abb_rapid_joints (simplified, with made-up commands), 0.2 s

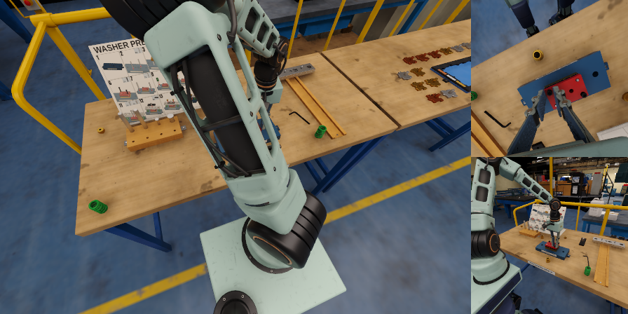R joints -35 34 -66 122 41 50 134, 407 -133 91, 2 -1 -100, 17 99 -1, 21. Torso joints 383. Base. Camera -15 111 625, 50 -18 -85, -34 -94 0
MoveAbsJ [-35.0,33.6,-66.4,121.8,41.3,50.2,133.7], v10, fine, tool0;
g_MoveTo 20.5;
Set_torso [382.8];
Set_base [0.0,0.0,0.0];

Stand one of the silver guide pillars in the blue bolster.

MoveAbsJ [-39.1,31.0,-69.0,120.6,37.4,52.5,134.2], v150, fine, tool0;
